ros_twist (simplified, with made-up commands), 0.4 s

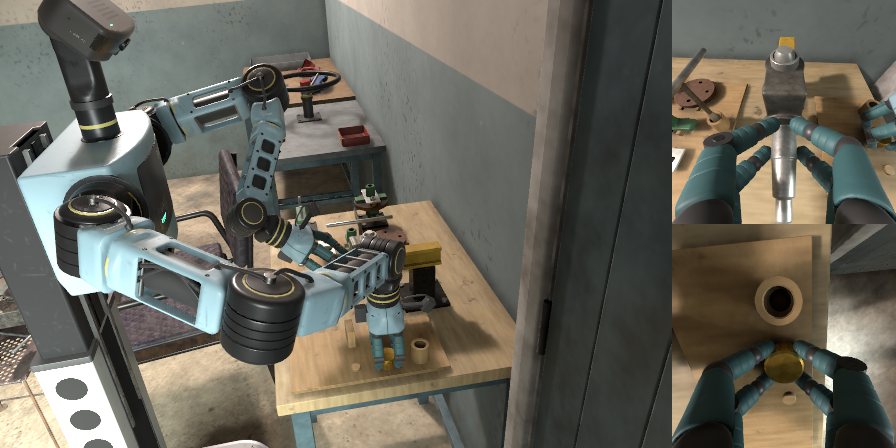R 487 -183 25, 0 0 -100, -12 -99 0, 18, tips 19 -17 130, 19 17 130, -19 17 130, -19 -17 130. L 439 12 127, 79 0 -61, 1 -100 0, 9, tips 18 14 129, 19 -12 128, -19 -20 131, -19 21 131. Base. Camera 325 -910 715, 11 87 -47, 98 -17 -9

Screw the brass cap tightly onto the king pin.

right_twist: {linear: {x: 0.000, y: -0.001, z: 0.120}, angular: {x: 0.00, y: 0.00, z: 0.04}}
right_gripper: {position: 0.003}
right_thumb: {thumb_x: 0.000, thumb_y: 0.000, thumb_z: 0.000}
right_index: {index_x: 0.000, index_y: 0.000, index_z: 0.000}
right_middle: {middle_x: 0.000, middle_y: 0.000, middle_z: 0.000}
right_ring: {ring_x: 0.000, ring_y: -0.002, ring_z: 0.002}
left_twist: {linear: {x: 0.000, y: 0.000, z: 0.000}, angular: {x: 0.00, y: 0.00, z: 0.00}}
left_gripper: {position: 0.026}
left_thumb: {thumb_x: 0.000, thumb_y: 0.016, thumb_z: 0.006}
left_index: {index_x: 0.000, index_y: -0.019, index_z: 0.008}
left_middle: {middle_x: 0.000, middle_y: -0.019, middle_z: 0.007}
left_ring: {ring_x: 0.000, ring_y: 0.019, ring_z: 0.007}
cmd_vel: {linear: {x: 0.000, y: 0.000}, angular: {z: 0.000}}
